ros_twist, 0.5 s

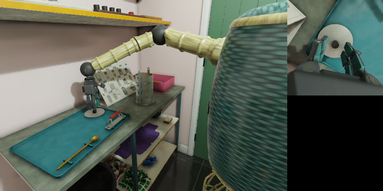R 872 -136 64, -1 0 -100, -39 92 1, 50. Base. Camera 192 504 471, 42 -83 -37, -90 -44 -3

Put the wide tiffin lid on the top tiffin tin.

twist: {linear: {x: 0.005, y: 0.004, z: -0.014}, angular: {x: -0.01, y: 0.00, z: 0.02}}
gripper: {position: 0.049}
cmd_vel: {linear: {x: 0.000, y: 0.000}, angular: {z: 0.000}}
